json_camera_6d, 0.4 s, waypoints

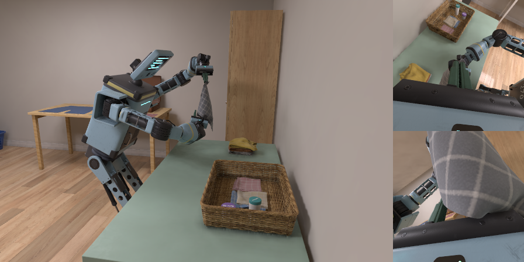R 21 -120 1879, 6 -66 75, 97 21 11, 49. L 60 -320 1811, 8 81 -58, -99 1 -11, 2. Base. Camera 622, 1 -97 -25
{"right": {"position": [0.021, -0.120, 1.879], "rotation": [0.228, -0.723, -0.652, 0.972, 0.207, 0.110], "gripper": 0.049}, "left": {"position": [0.060, -0.320, 1.811], "rotation": [0.081, -0.583, -0.808, -0.994, 0.015, -0.111], "gripper": 0.002}, "base": [0.000, 0.000, 0.000]}

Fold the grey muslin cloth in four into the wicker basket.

{"right": {"position": [0.021, -0.120, 1.879], "rotation": [0.228, -0.723, -0.652, 0.972, 0.207, 0.110], "gripper": 0.049}, "left": {"position": [0.060, -0.320, 1.811], "rotation": [0.082, -0.583, -0.808, -0.994, 0.015, -0.111], "gripper": 0.001}, "base": [0.000, 0.000, 0.000]}
